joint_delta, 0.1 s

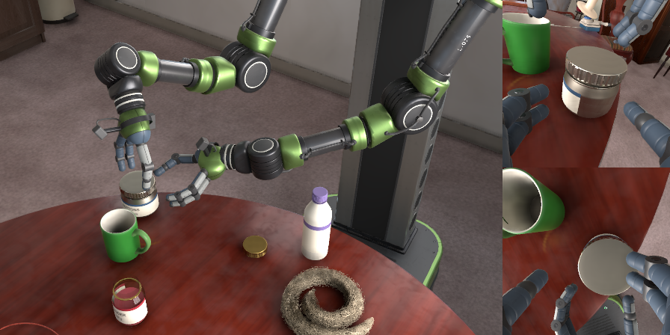R joints 22 22 94 47 -100 105, 615 -339 119, 18 4 -98, -42 -90 -12, 82, tips 0 -49 145, 12 49 147, -12 50 147. L joints -46 18 63 86 -30 14, 549 -313 49, 77 -56 -30, -56 -82 9, 78, tips 0 49 146, 12 -47 147, -12 -47 147. Torso joints 566. Camera 1340 385 950, -66 -40 -63, -51 86 0

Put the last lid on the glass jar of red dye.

R504418575610650376502t500498500i500501500m500501500 L584492597323312826483t500491500i500507500m500507500
